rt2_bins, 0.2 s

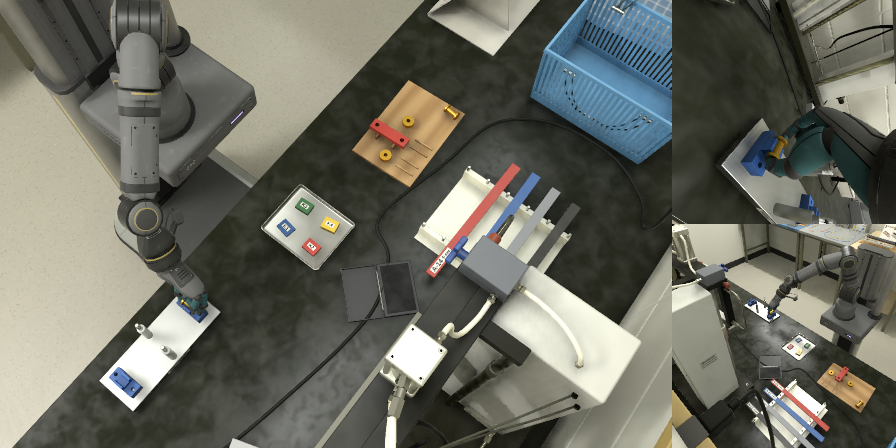R 432 -289 10, 3 -34 -94, 100 0 4, 17, tips 12 19 104, 13 59 106, 5 38 53. Base. Camera 846 -369 1222, -23 29 -93, 79 62 0

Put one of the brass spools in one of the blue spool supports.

0 128 128 128 128 128 128 187 127 121 129 127 135 129 128 128 128 128 128 128
